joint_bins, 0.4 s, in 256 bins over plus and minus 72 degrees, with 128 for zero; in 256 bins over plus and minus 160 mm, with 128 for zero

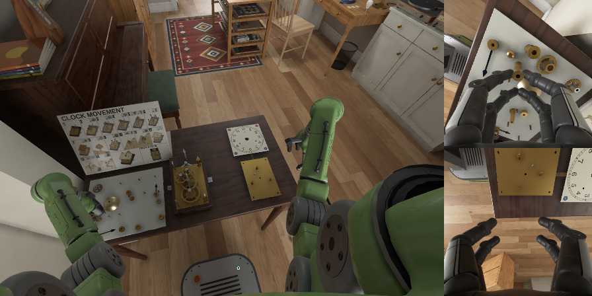R joints 30 -15 65 63 63 -152 33, 432 -398 208, 0 0 -100, 100 0 0, 69, tips 18 -43 147, 18 42 147, -18 42 147, -18 -42 146. L joints 33 -6 46 53 37 -113 -146, 435 432 63, 0 0 -100, 86 51 0, 11, tips 19 13 146, 18 -14 146, -18 -5 147, -18 7 146. Torso joints 803. Base. Camera 103 -15 858, 55 -12 -82, -21 -98 0

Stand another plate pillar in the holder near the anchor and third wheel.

128 128 128 128 128 128 128 141 128 128 128 128 128 128 128 128 128 128 128 128 128 126 132 129 131 123 131 0 128 121 126 128 137 124 128 137 123 128 120 124 128 128 128 128
